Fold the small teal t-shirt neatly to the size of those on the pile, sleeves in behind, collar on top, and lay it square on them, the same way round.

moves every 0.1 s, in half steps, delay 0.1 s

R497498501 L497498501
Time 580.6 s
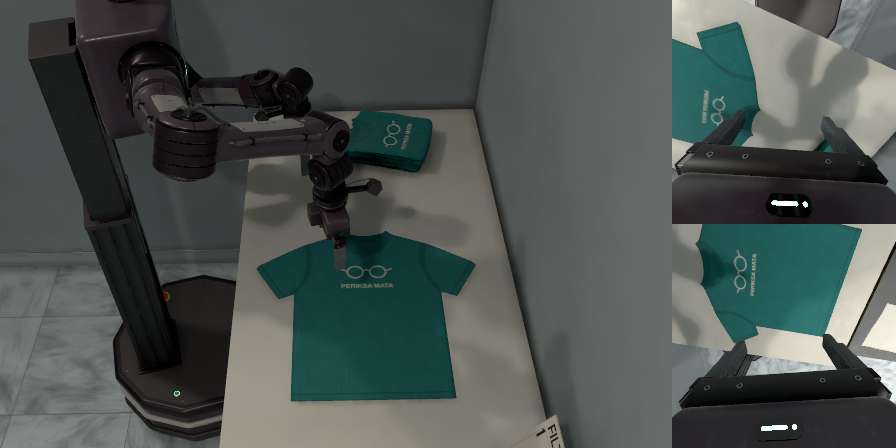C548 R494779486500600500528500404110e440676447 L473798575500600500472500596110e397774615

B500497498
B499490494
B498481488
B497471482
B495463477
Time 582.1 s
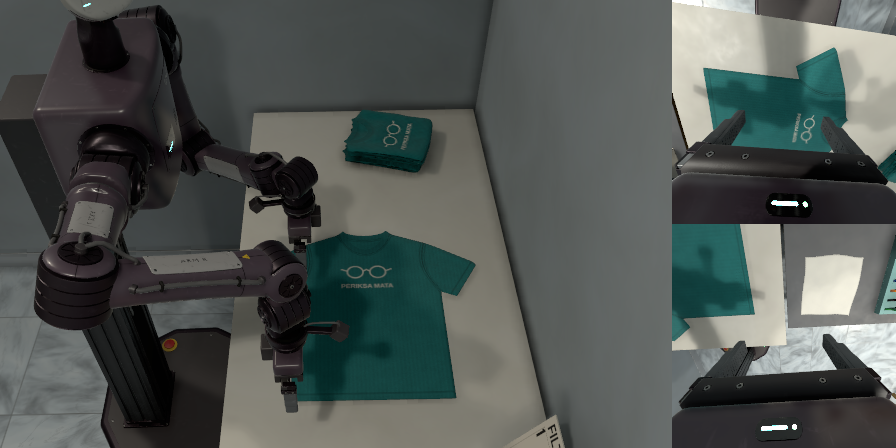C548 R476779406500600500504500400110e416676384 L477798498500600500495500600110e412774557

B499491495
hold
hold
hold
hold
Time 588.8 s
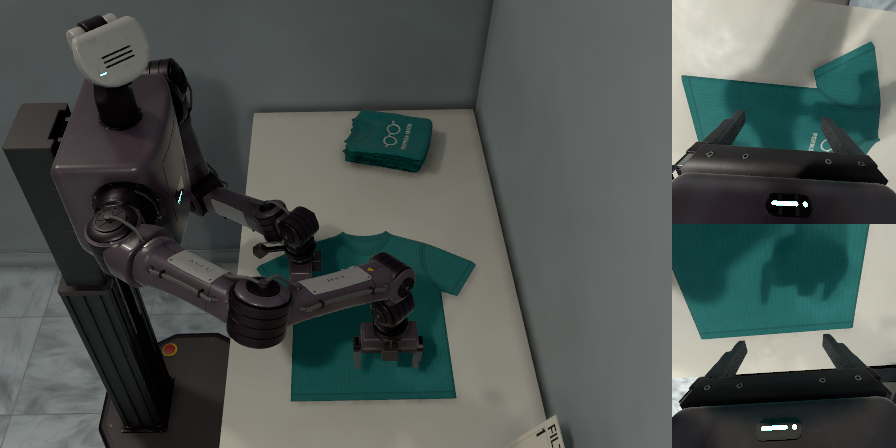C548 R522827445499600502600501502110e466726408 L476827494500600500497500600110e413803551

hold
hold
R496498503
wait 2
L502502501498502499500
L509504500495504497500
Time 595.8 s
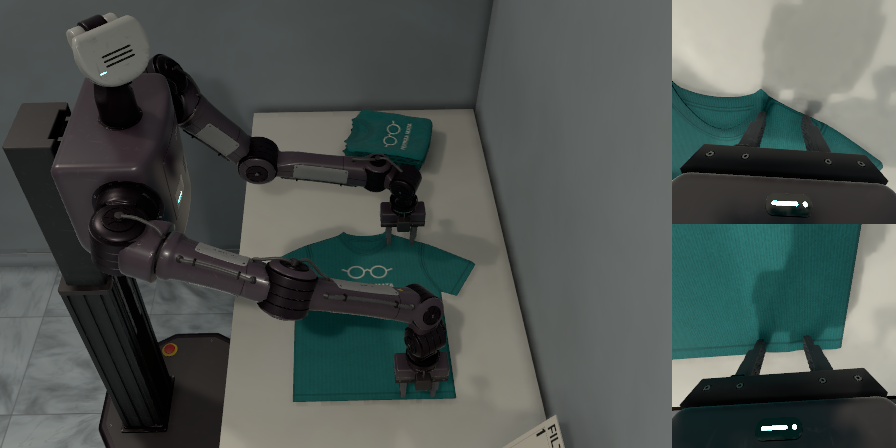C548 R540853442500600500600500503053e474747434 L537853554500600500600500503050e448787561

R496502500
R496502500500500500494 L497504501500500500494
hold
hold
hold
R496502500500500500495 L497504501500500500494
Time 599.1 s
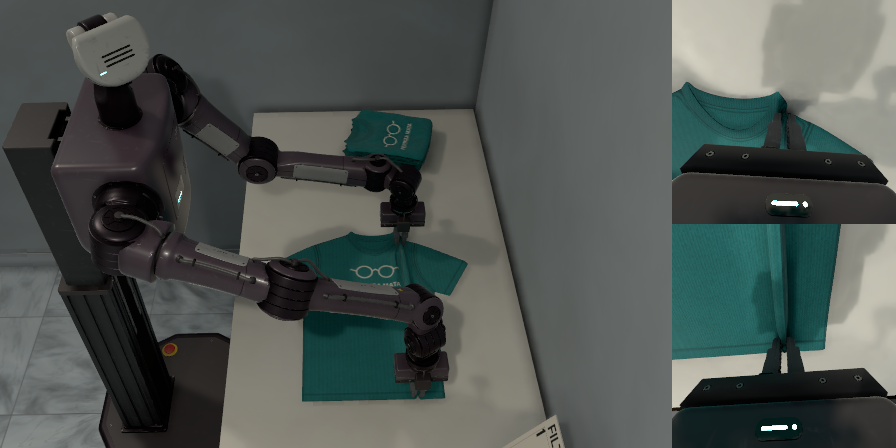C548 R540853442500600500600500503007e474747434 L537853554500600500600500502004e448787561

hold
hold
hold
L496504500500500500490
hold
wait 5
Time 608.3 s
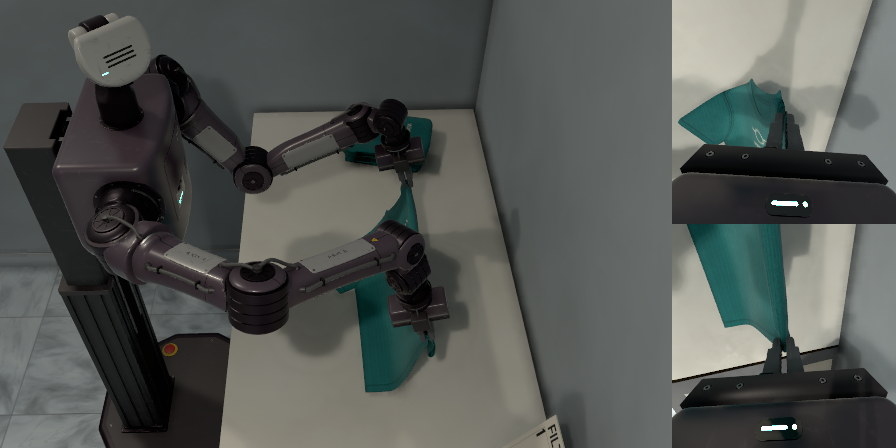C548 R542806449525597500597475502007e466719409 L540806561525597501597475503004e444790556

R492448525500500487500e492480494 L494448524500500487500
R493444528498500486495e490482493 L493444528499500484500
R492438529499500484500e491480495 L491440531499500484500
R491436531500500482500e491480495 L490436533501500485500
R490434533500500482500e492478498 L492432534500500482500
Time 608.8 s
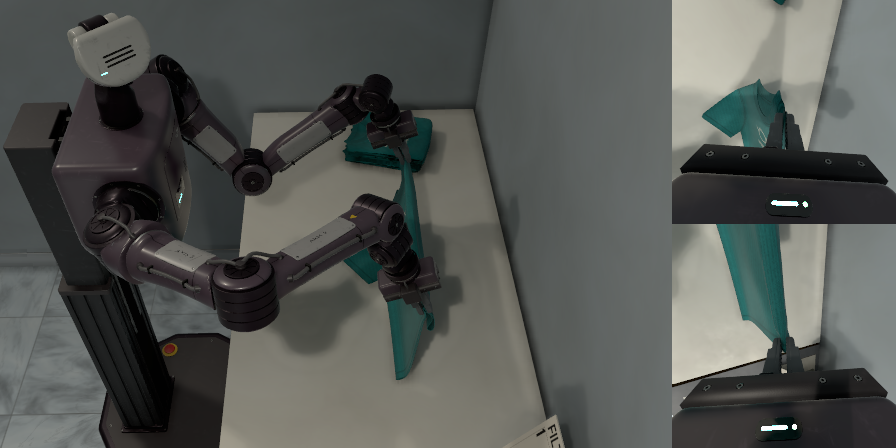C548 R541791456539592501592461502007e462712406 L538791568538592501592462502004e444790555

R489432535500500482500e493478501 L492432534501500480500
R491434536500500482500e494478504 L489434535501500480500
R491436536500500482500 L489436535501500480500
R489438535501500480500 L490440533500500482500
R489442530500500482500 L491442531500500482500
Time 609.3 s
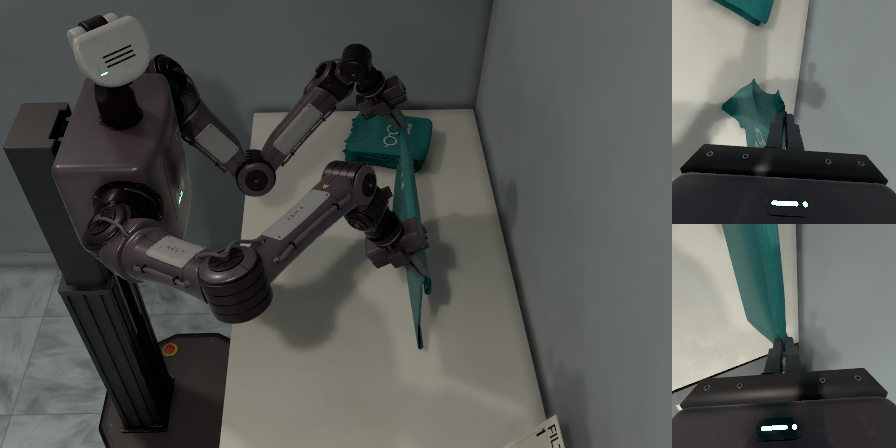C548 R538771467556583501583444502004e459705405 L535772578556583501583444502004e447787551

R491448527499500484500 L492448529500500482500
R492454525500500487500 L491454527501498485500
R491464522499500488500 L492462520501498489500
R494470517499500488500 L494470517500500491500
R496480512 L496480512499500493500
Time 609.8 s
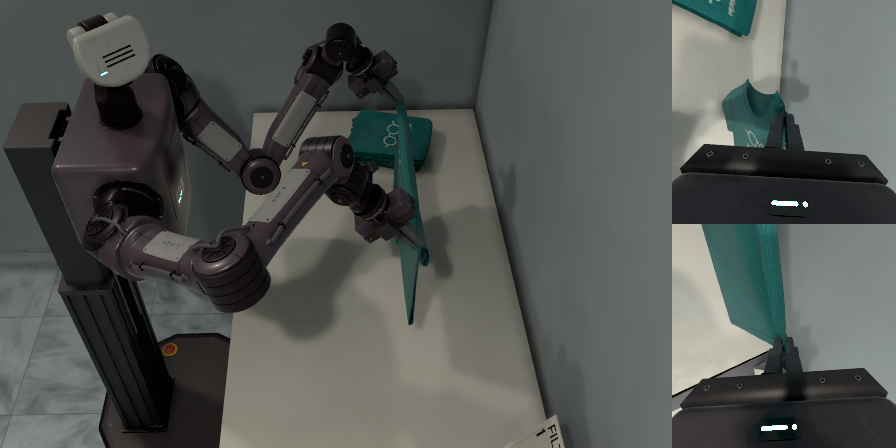C548 R536761473565576501576435502004e458701406 L534761584565576502576435502004e449785550

R496486507500500496500 L496486507500500496500
hold
hold
hold
hold
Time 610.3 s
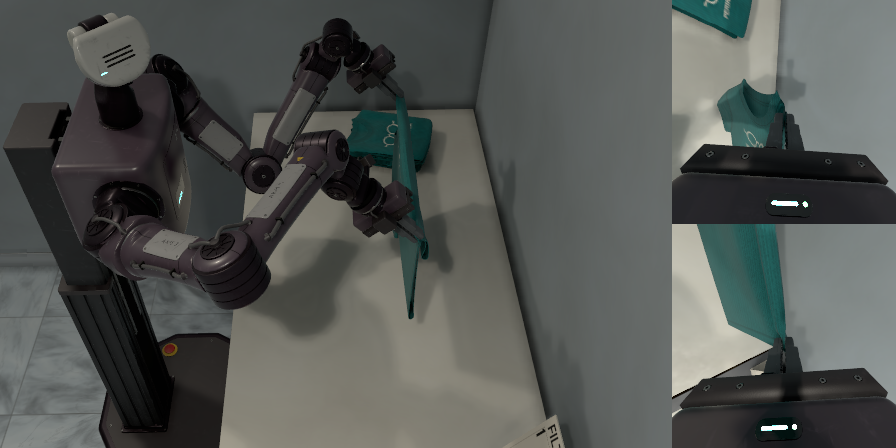C548 R536759474567574501574433502004e458700407 L534759586567574502574433502004e450784549

hold
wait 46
Le497504510
Le492510520
Le490514529
Le489514530
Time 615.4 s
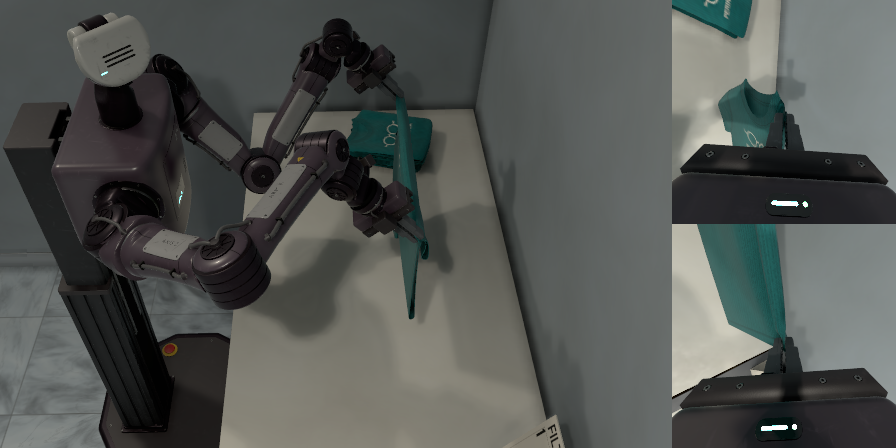C548 R536759474567574501574433502004e458700407 L534759586567574502574433502004e449785551

Le489512530
Le491510531
Le492508532
R496500500 L496498500e494506529
R488502501 L488502501e493506514
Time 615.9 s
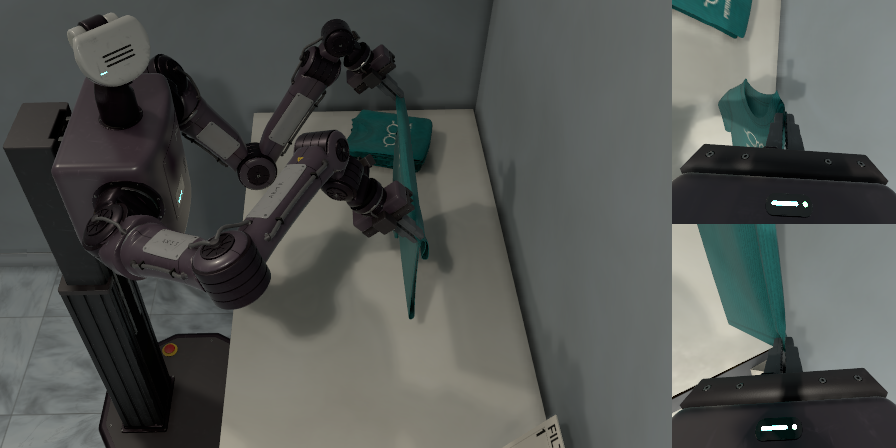C548 R536759474567574501574433502004e458700407 L533759586567574502574433502004e446789560

R480504499 L481506502e488508501
R474506498 L476508499e485510494
R470510498 L470508498e483514494
R467514499e496500495 L467514499
R466516500e494496495 L466518500
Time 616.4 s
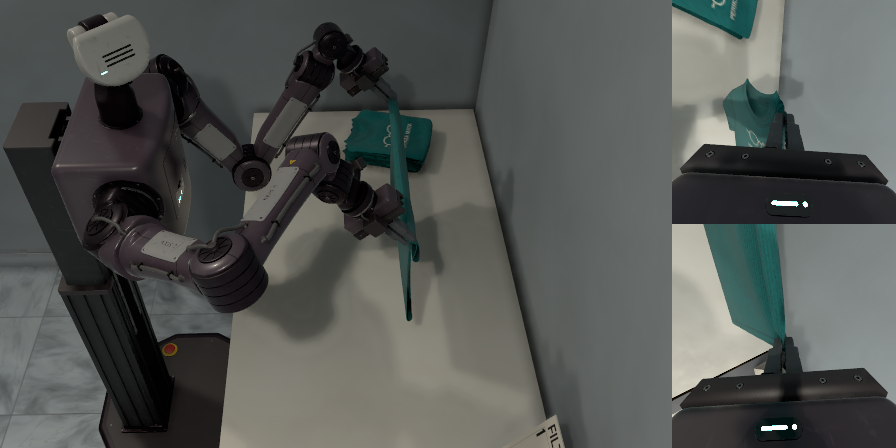C548 R531761474567574501574433502004e457701405 L529761586567574502574433502004e442791559

R463520501501500503500e493492496 L462522500499500502500
R460526500500500504500e494490499 L460526500
R458530499e496496498 L460530500501500503500
R456536498501500503500e498504495 L457534500500500504500
R455540499500500504500 L455538499500500504500
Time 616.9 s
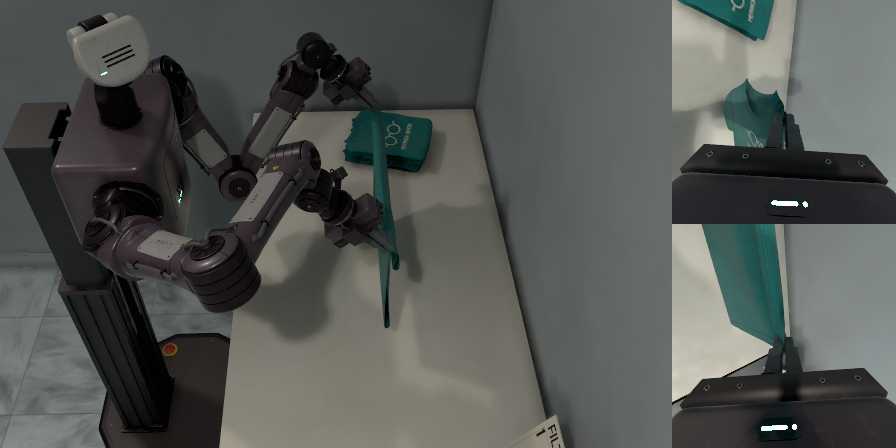C548 R521767474566575501575434502004e455699404 L519768585566575502575434502004e433797556

R455542499500500504500 L455542499500500504500
R454546499500500504500 L455546499500500504500
R454546499500500504500 L454546499500500504500e441516488
R453546500500500504500 L453546500500500504500e435518500
R453546500498500504500 L452546502500500504500e436514503
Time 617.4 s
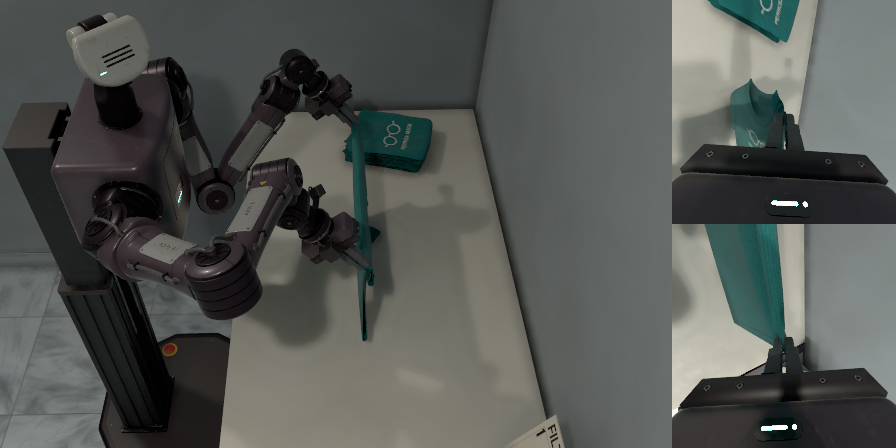C548 R509780473562578502578438502004e456702403 L506780585563578501578437502004e419802550

R451544499499500506500 L451544499500500504500e437510499
R449542499500500509500 L451542499501500507500e442508504
R447540498499500511500 L449540499501500512500e450504506
R448538500500500513500 L446538499500500513500e454502501
R450534501500500513500 L448536500499500515500e458498499
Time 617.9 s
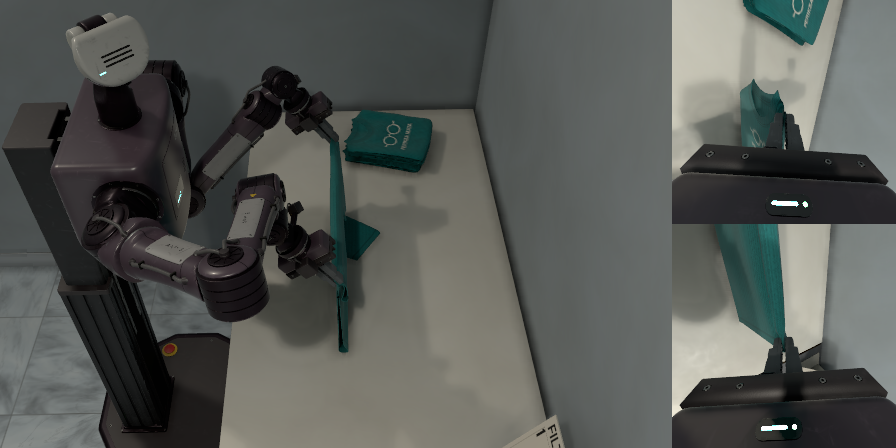C548 R494793473556583501583444502004e460706405 L492794585556583502583444502004e398804549

R451532499500500513500 L451534499499500515500e462498500
R455532499500500513500 L455532499500500513500e461498511
R458532499500500513500 L459530501499500511500e461500518
R462528499499500511500 L463528501499500511500e467498517
R466526500499500511500 L467528499501500512500e473496509
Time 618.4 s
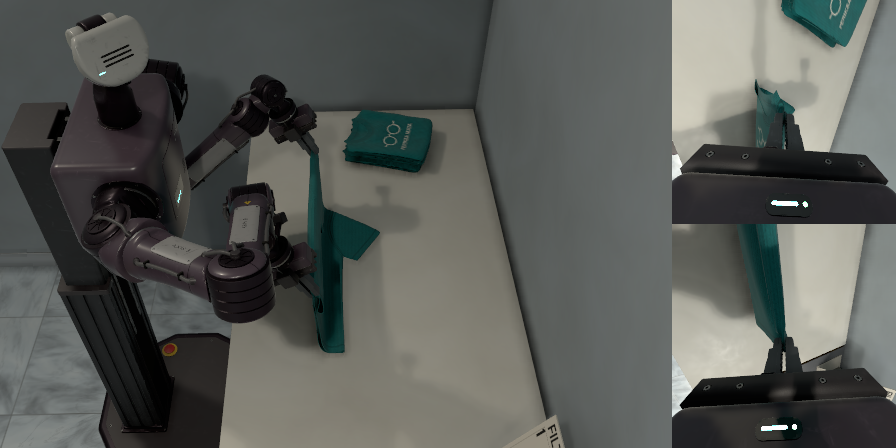C548 R483802472546589501589454502004e461709407 L480802584546589501589454502004e389804550

R470524501499500511500 L471524499501500512500e478496507
R474520498499500511500 L475520501499500511500
R479516498500500509500 L479518501500500509500
R484514501501500507500 L482514500
L489506499501500503500
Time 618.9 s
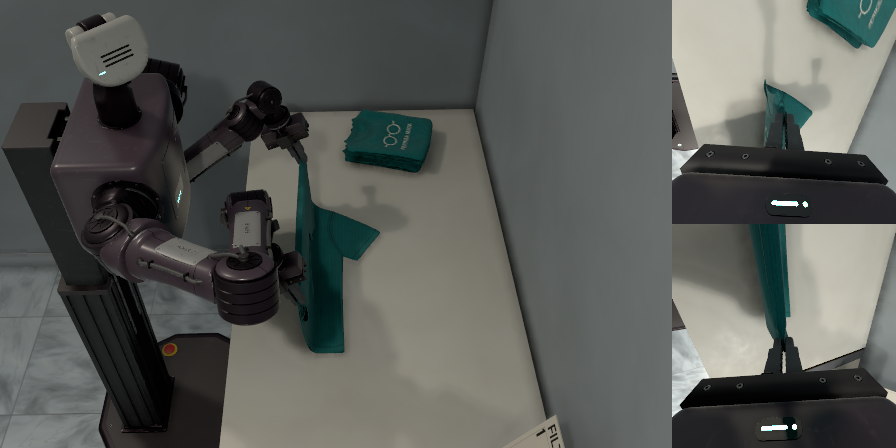C548 R476808472537593501593463502004e463712407 L473809584537593501593463502004e382803551

R496500500
hold
hold
hold
hold
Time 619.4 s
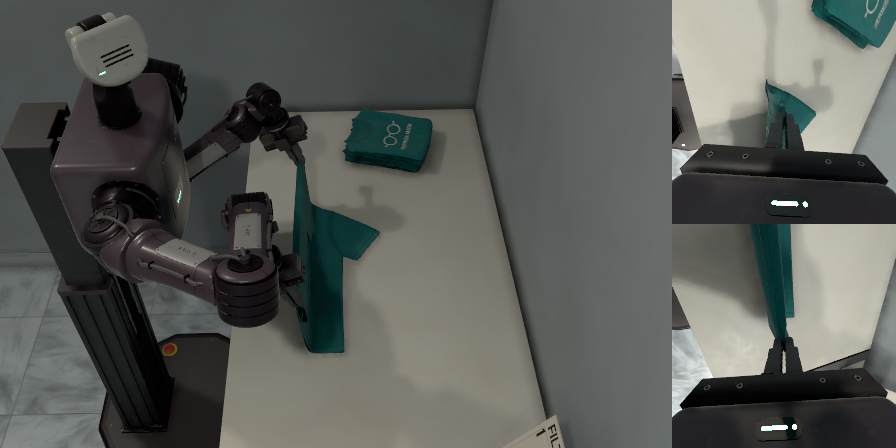C548 R475809472536593501593464502004e463713407 L472810584536593501593464502004e381802552

hold
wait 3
R504500500 L504500502499500502500
R509500500499500502500 L508500502
R515500501 L515500501501500503500
R518500500500500504500 L520500501501500503500
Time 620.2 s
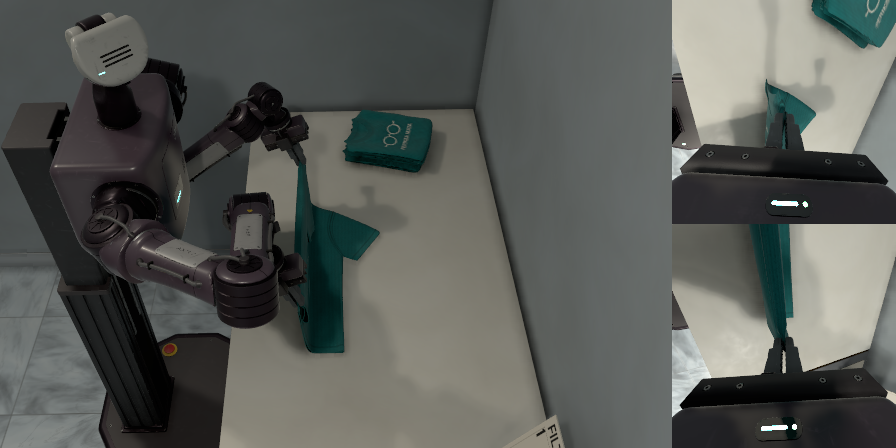C548 R476809472535594501594465502004e463713407 L473810584535594501594465502004e383803552

R522502500500500504500 L521502502500500504500
R525504499500500504500 L525502499500500504500
R527506500499500506500 L527506500499500506500
R529508501500500509500 L529510501498500508500
R529516501500500509500 L529516501500500509500
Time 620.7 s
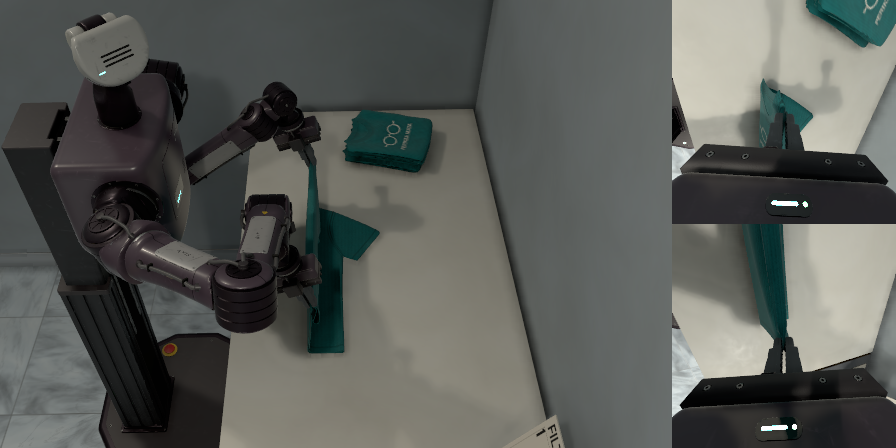C548 R483811472531595500595469503004e462714406 L480811584531595501595469502004e390804559

R527524500501500512500e507508508 L527524500501500512500
R527532500500500513500 L527532500500500513500
R530536499500500513500 L529538501500500513500
R530538499500500513500 L531538500500500513500
R531538500499500515500 L531536500499500515500
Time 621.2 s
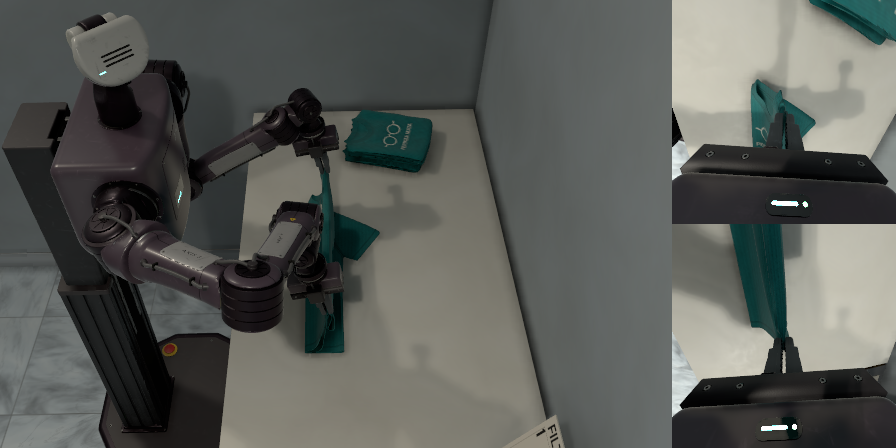C548 R492818473519598500598481503004e465717408 L489819585519598500598481503004e400805564

R533538501501500516500 L531536500501500516500
R534536500501500516500 L533536501501500516500
R534534500500500518500 L533536501501500516500
R533534501498500517500 L533534501501500516500
R533534501499500515500 L534534500499500515500
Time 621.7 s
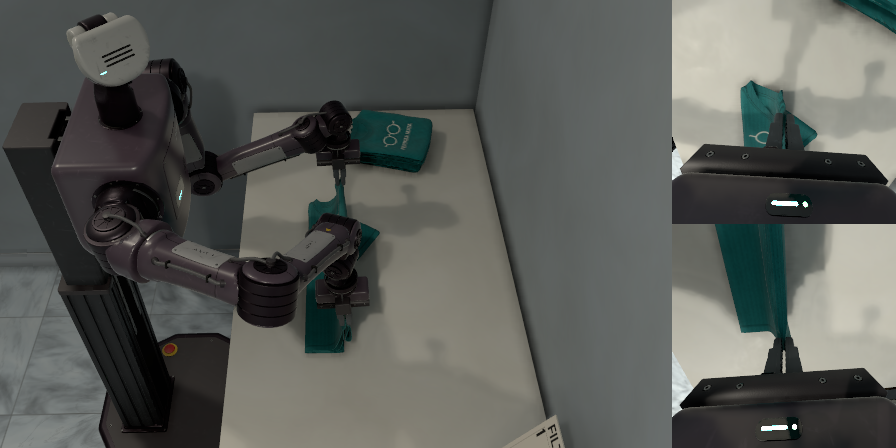C548 R501829473503600500600497503004e470724415 L499830585504600500600496503004e412803568

R531534500500500513500 L532534499499500515500
R530532499500500513500 L531532500500500513500
R530530499500500513500 L531530500500500513500
R530530499500500513500 L529528501501500512500
R528530499498500512500 L527528500501500512500
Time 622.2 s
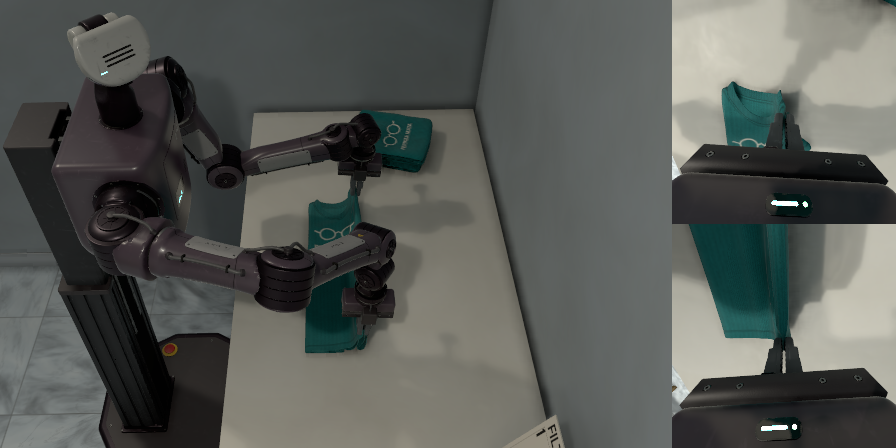C548 R511839473489599500599511503004e475731427 L508839585488599499599512502004e426799570

R525526499499500511500 L525526499499500511500
R524522501500500509500 L522522500500500509500
R521518499501502507500 L521518499501500507500
R517516498499502506500 L521516499499500506500
R515514497500500504500 L518512500500500504500
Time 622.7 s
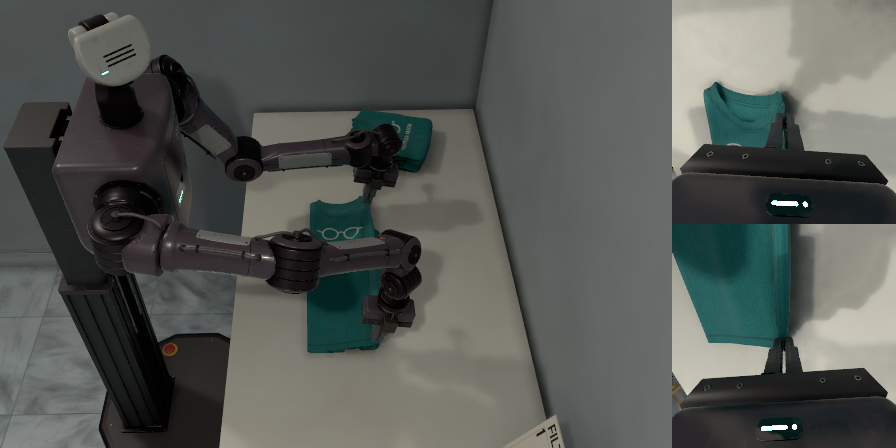C548 R519847473478597499597522502004e477741446 L517847585478597499597522502004e440792570

R513512500500498504500 L513510500500500504500
R509508500 L509508500501500503500
R506502501499500502500e489522544 L507504499501500503500
hold
R496498498
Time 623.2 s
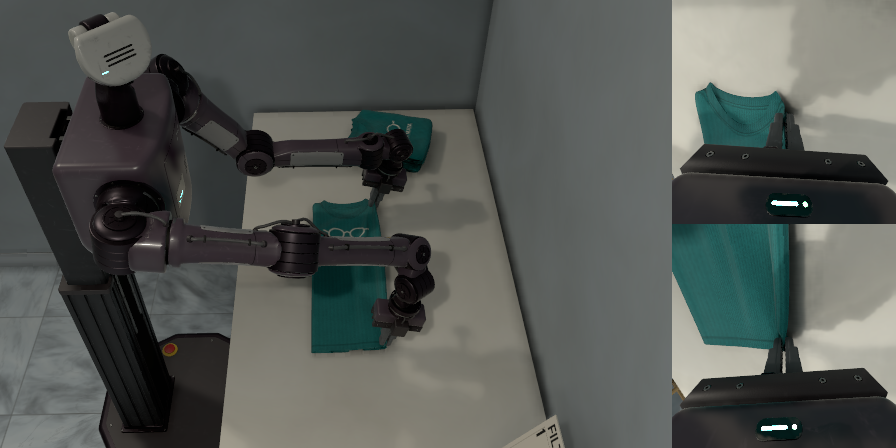C548 R523850474474597499597526503004e475746456 L520850586474597499597526502004e445788570

L496498498
hold
hold
hold
R491498495
R490496493 L499496497
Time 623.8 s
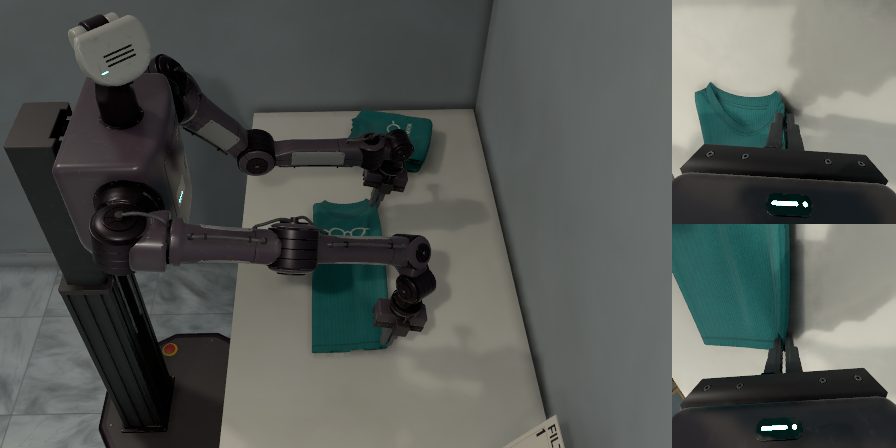C548 R523850474474597499597526503004e475746456 L520850586474597499597526502004e445788570

hold
L497498496
hold
R492498498
R492498498500500500516 L497498501500500500516
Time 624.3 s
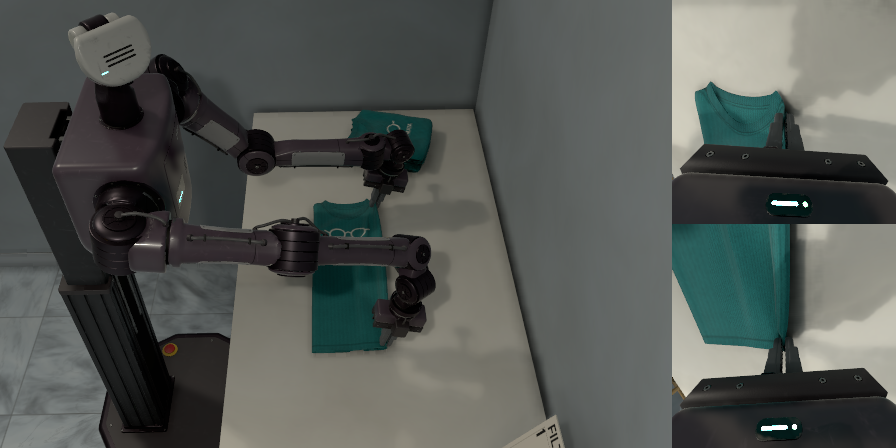C548 R523850473474597499597526502004e475745455 L521850585474597499597526502004e445788570

R495498497 L498498499
R497498496 L501496498
hold
R495498497500500500507 L498498499500500500504
R498496499501500498500 L503498499500500496500
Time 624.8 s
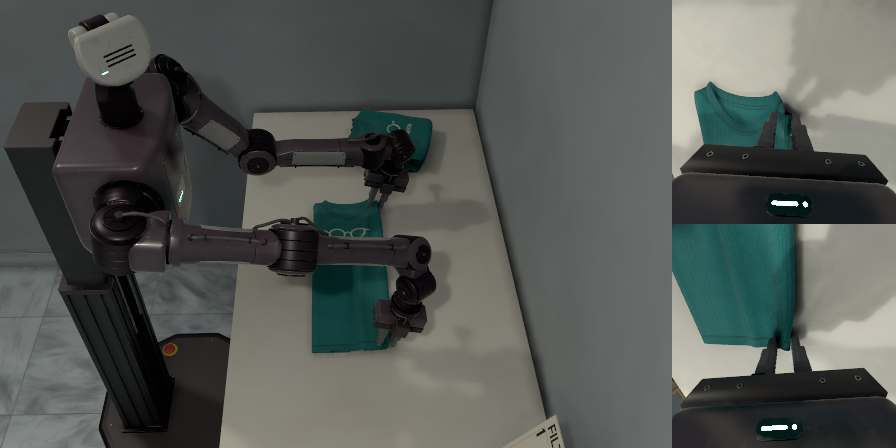C548 R523850473474597499597526502021e475746456 L521850585474597499597526502020e446788570

R503496499501500494500 L507496499499500493500
R506494496501500489500 L510494498500500491500
R509492496500500487503 L512490499502500488503
R509488496500500487500 L512486499501500485500
R507482499501500485506 L508482497499500484506
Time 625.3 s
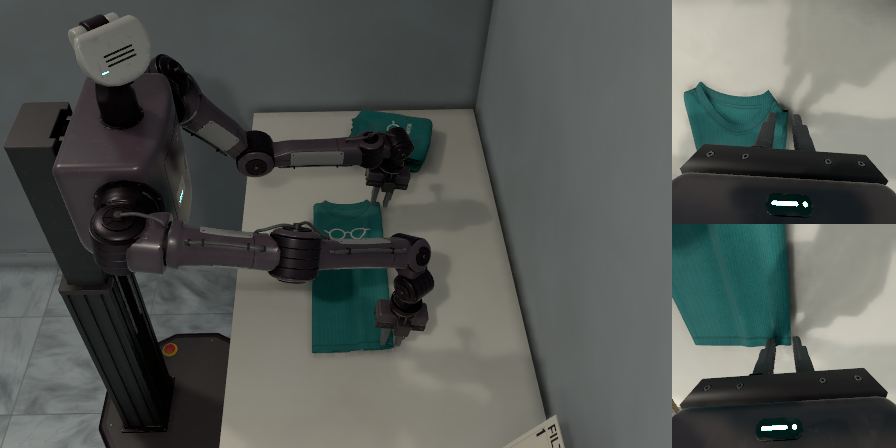C548 R526849473482598499598518503024e476743451 L524849585483598500598517502023e444789570

R503474499500500482500 L504476497499500484500
R496466498500500482507 L498468499501500485508
R491460500501500485500 L492460498501500485500
R487454500500500487511 L488454498500500487511
R485452503500500491500 L484454496500500491500
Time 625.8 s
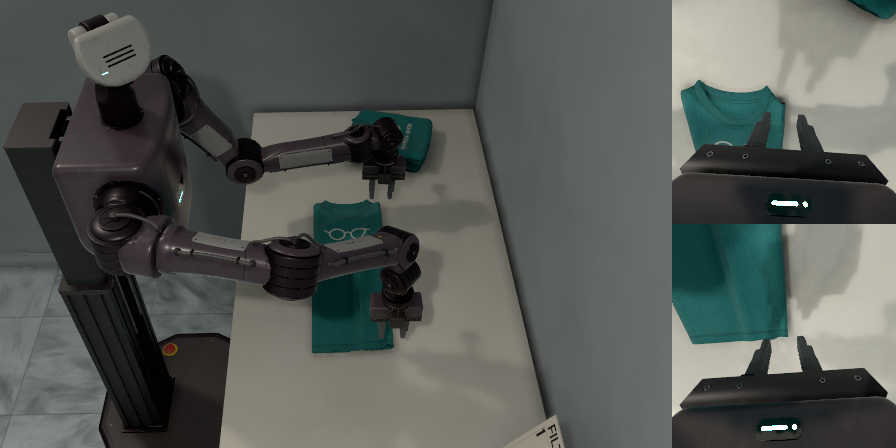C548 R526839473499600500600501503048e476732432 L524839585499600500600501502049e436795568

R483456507501500498509 L484456492500500496509
R480460512 L482460486500500500500
R478462516500500500508 L481462481499500502507
R479464519 L480464478
R478468520500500500505 L480468478500500500505e496500507
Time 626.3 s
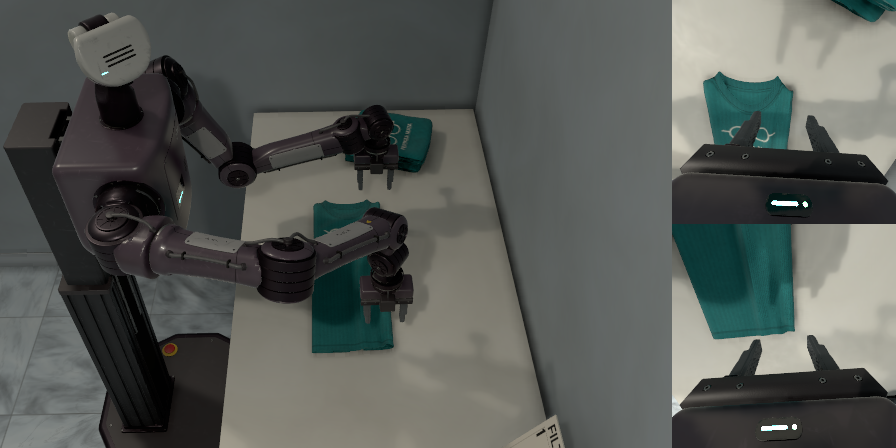C548 R522829476501600500600499503065e475727428 L520829582500600500600500502065e433796568

R480474517 L482472482
R486478515 L486478484
R491486509 L490488488
hold
L498498499
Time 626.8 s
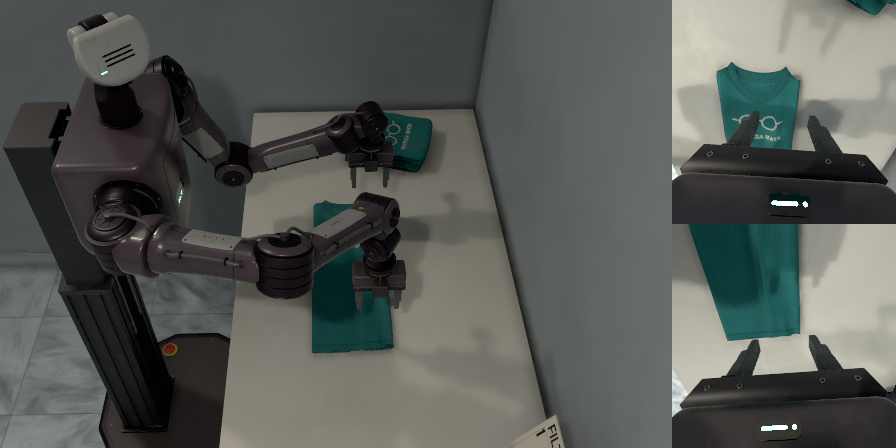C548 R518823480500600500600500503070e475724428 L517824578500600500600500502070e431797569

hold
hold
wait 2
R502500501
hold
hold
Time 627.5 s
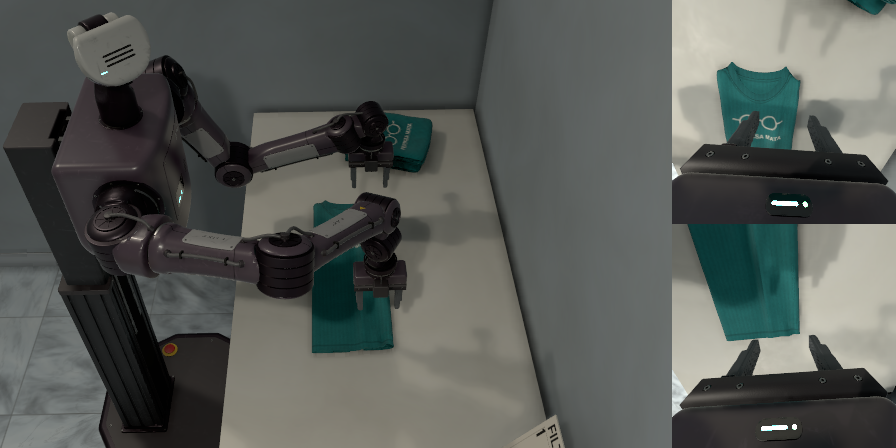C548 R519824480500600500600500503070e475724429 L517824578500600500600500502070e431797569

R497498501
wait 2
B500505496
B500514489
B500525481
B501534475
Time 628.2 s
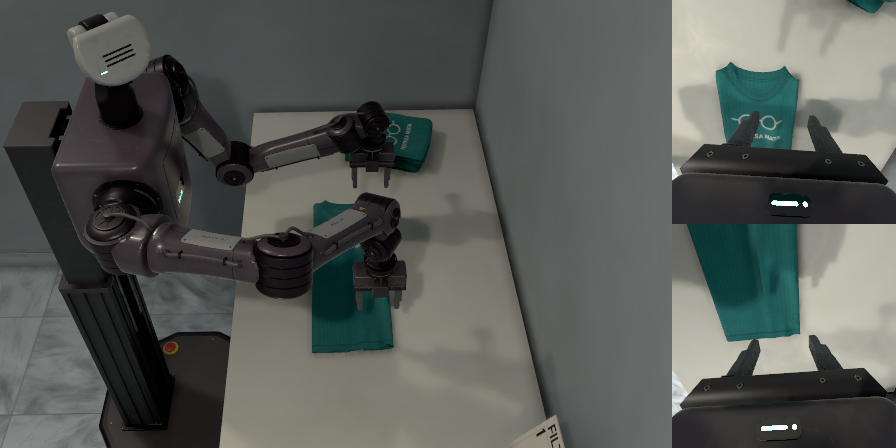C548 R519824480500600500600500501070e474724430 L518823577500600500600500501070e432797571

B501542469
B502548464
B502554459
B502558456
B502560455
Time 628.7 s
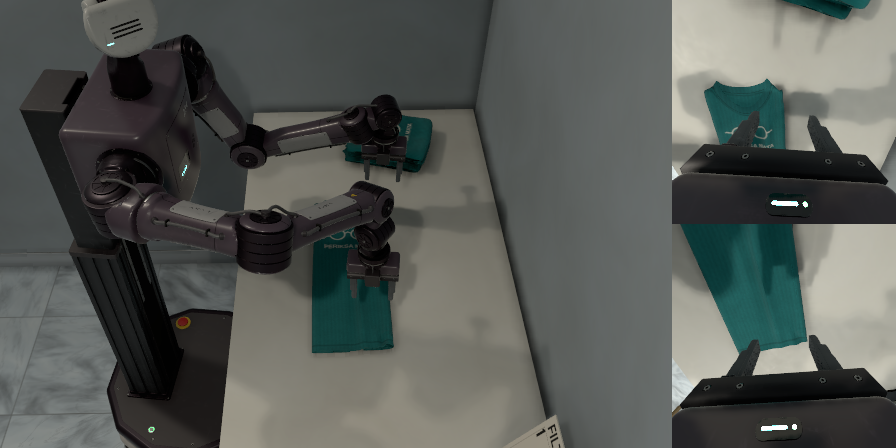C548 R515824488500600500599500489070e464724443 L527824584500600500599500488070e441797588

B503561454
B503561454
B503558457
B502553460
B502547464
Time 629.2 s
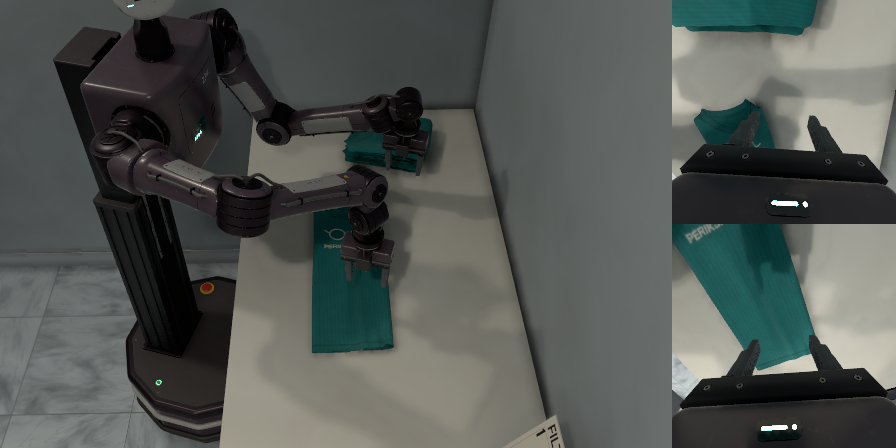C548 R513824499500600500596500471070e455724464 L541824592500600499596500471070e457797610

B501541469
B501533475
B500524481
B500515488
hold
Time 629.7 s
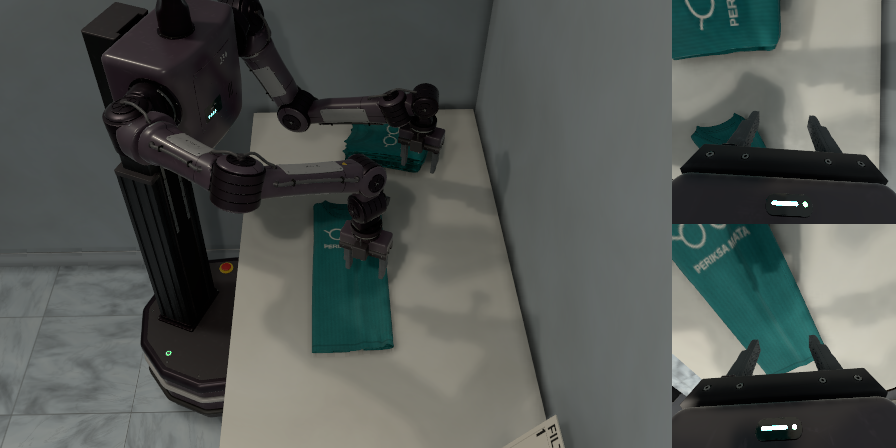C548 R512824506500600499592500461070e450724477 L550824595500600499592500461070e469797623

hold
B500500500
B500501493
B501501478
B502502462
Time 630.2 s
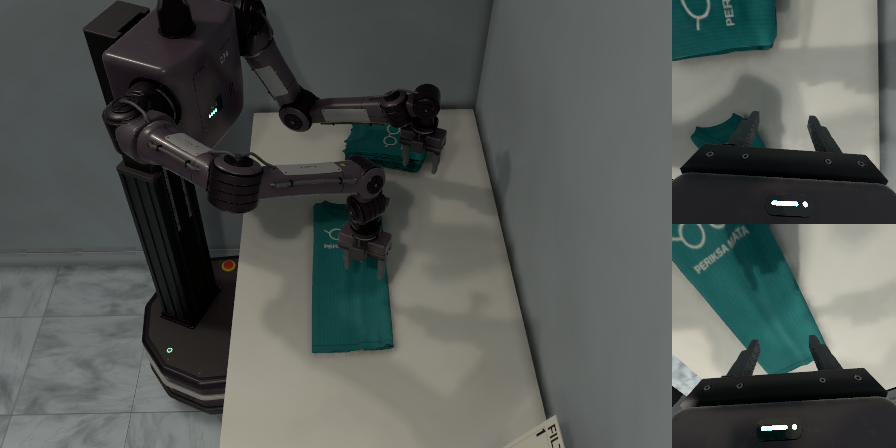C548 R511824505500600500591500459070e449724478 L551824593500600500591500459070e470797623

B503502451
B503502450
B502501459
B501501476
hold
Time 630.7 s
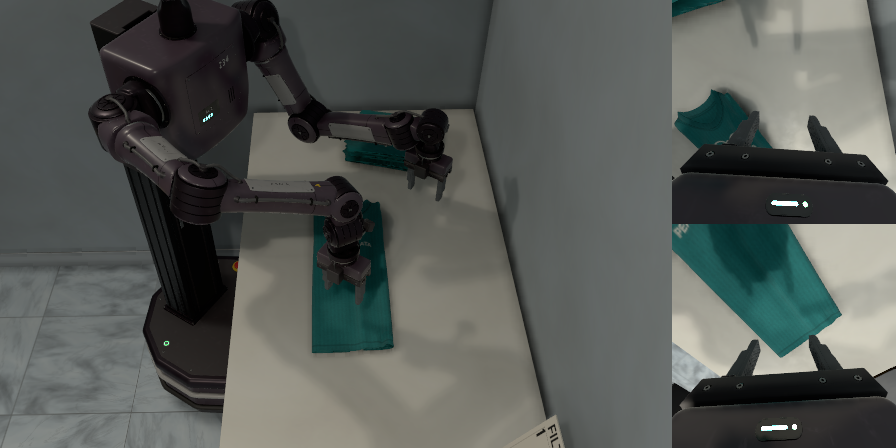C548 R498824487500600500583500445070e432724471 L552824568500600500583500445070e477797611

hold
hold
hold
hold
hold
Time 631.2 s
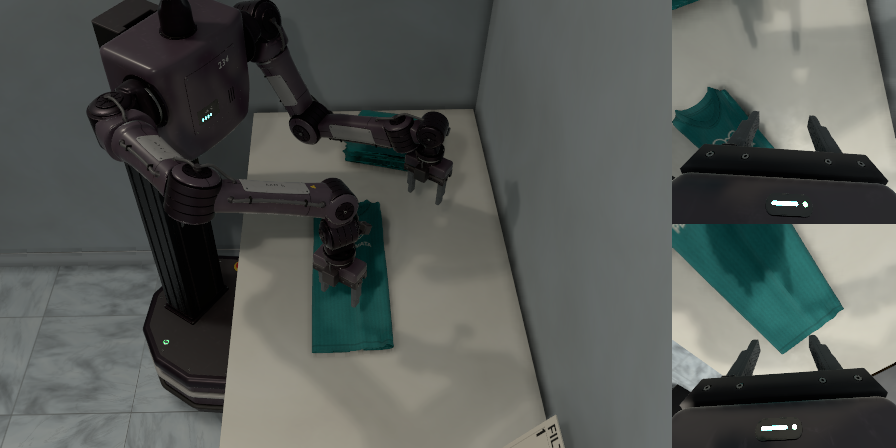C548 R497824487500600500583500444070e431724471 L552824567500600500583500444070e477797610

hold
hold
R495500509500506500500 L491500495500506500500
R493500519500510500500 L486500488500510500500
R492502525500514500500 L482502482500514500500
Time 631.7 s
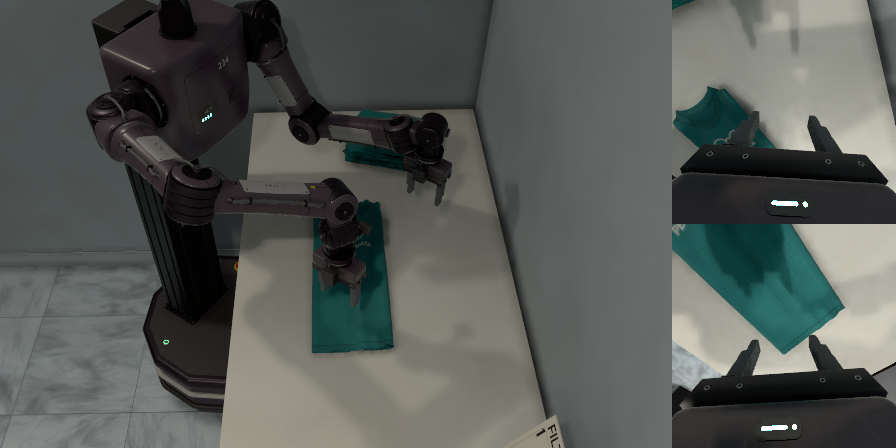C548 R497824488500600500581500441070e431724471 L551824566500600500581500441070e477797610

R490502529500518500500 L478502477500518500500
R490504533500520500500 L474502476500520500500
R488506537500522500500 L473504475500522500500
R488506541501524498500 L470506471500524500500
R486506545501526498500 L469506468500526500500
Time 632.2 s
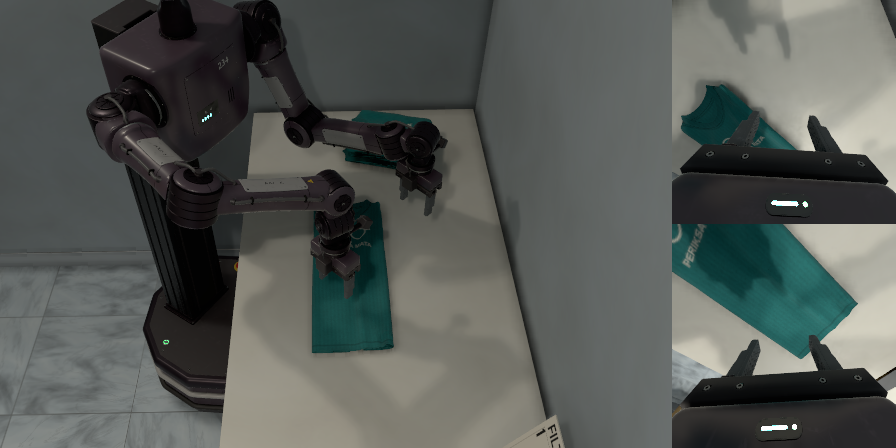C548 R495825497500600500569500428070e432727471 L545825559500600500569500427070e474798608

R485508546500526500500 L468508466500526500500
R484510548500528500500 L465510464498528499500
R484512548500530500500 L465512464498530499500
R486512549500530500500 L465512464500530500500
R486516549500528500500 L465514464500528500500
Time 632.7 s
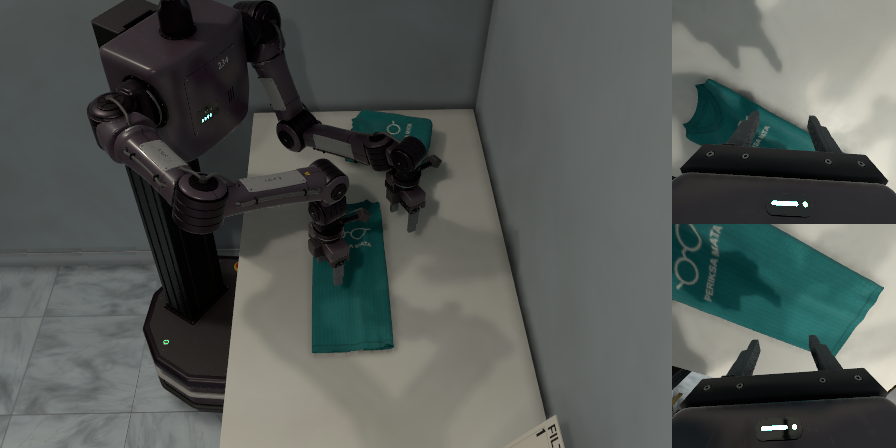C548 R490829511500600499544500410070e434733473 L535829548500600500544500410070e468799605

R487516547500528500500 L466516466500528500500
R485516546500528500500e516516517 L467518467500528500500
R486518545501526498500 L467516467500526500500
R488518541501524498500 L471516469500524500500
R487516538502522501500 L472516472500522500500
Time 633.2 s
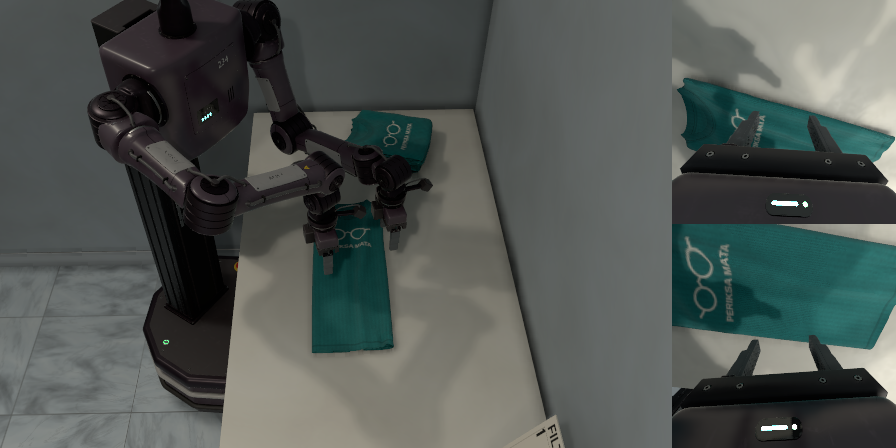C548 R487834523500600500520500402070e437738477 L527834539500600500520500402070e465799602

R489514535500520500500 L474514476498520499500
R491512531500518500500 L479512480498518499500
R491510527500516500500 L481510484500516500500
R494508520500512500500 L485508486500512500500
R496504512 L491504491
